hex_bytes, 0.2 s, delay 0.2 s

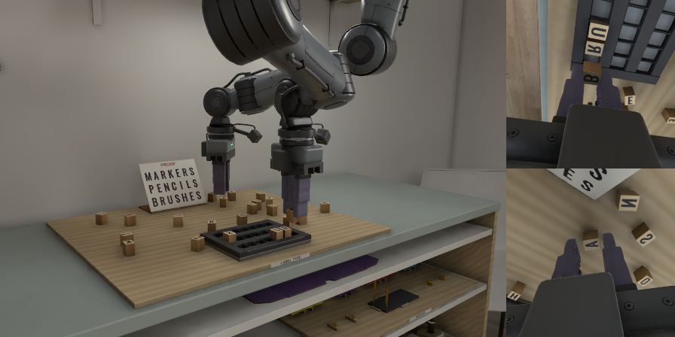R -76 240 1087, 0 100 0, 17 0 98, 29. L 81 223 835, 0 100 0, -61 0 80, 19. Base. Camera 296, 0 17 98, 100 0 0

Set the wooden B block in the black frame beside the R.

800800800800800800B168018008B0800800800E74800800800
